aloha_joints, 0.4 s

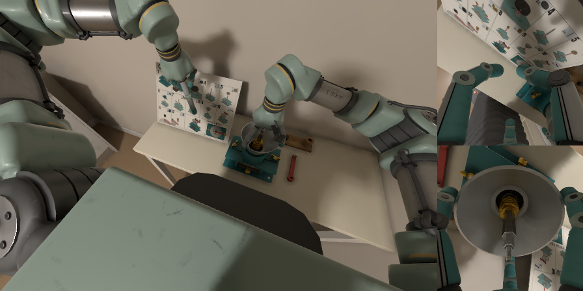R joints 81 14 -80 104 -140 124 139, 438 2 197, 1 0 -100, 5 100 0, 142, tips 0 -81 147, 69 39 147, -69 39 147. L joints 118 59 -109 123 -123 98 13, 470 304 300, 32 6 -95, 90 -35 28, 78, tips 0 19 146, 17 -10 147, -90 -52 134. Torso joints 476. Base. Camera 90 28 637, 49 20 -85, 37 -93 0
[2.059, 1.038, -1.899, 2.149, -2.154, 1.710, 0.230, 0.55, 0.000, 0.019, 0.146, 0.017, -0.010, 0.147, -0.090, -0.052, 0.134, 1.412, 0.239, -1.389, 1.823, -2.451, 2.166, 2.421, 1.00, 0.000, -0.081, 0.147, 0.069, 0.039, 0.147, -0.069, 0.039, 0.147, 0.476, 0.000, 0.000, 0.000]

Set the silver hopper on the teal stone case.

[2.059, 1.038, -1.899, 2.149, -2.154, 1.710, 0.230, 0.55, 0.000, 0.019, 0.146, 0.017, -0.010, 0.147, -0.090, -0.052, 0.134, 1.422, 0.240, -1.384, 1.826, -2.444, 2.174, 2.419, 1.00, 0.000, -0.080, 0.147, 0.069, 0.039, 0.148, -0.067, 0.038, 0.148, 0.476, 0.000, 0.000, 0.000]
